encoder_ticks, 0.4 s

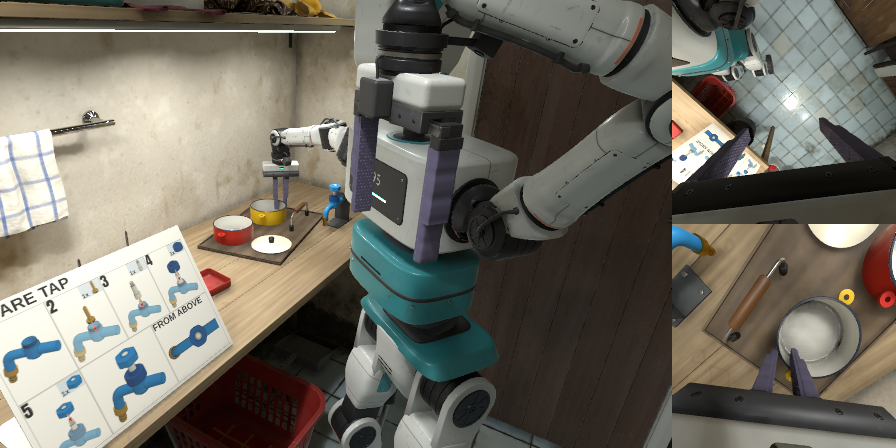R joints 112 109 -125 36 -83 76 -149, 44 -823 49, 0 0 -100, 98 -22 0, 22. L joints 2 138 31 98 -35 106 -150, 311 312 496, 0 0 -100, 0 100 0, 128. Torso joints 395. Base. Camera 583 714 707, -41 -81 -41, -90 43 5
3326,3293,630,2456,1100,2915,347,22,2071,3616,2405,3161,1648,3254,336,128,395,0,0,2048

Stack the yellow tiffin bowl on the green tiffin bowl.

3333,3292,623,2451,1102,2912,349,0,2071,3618,2406,3160,1649,3254,337,128,395,0,0,2048
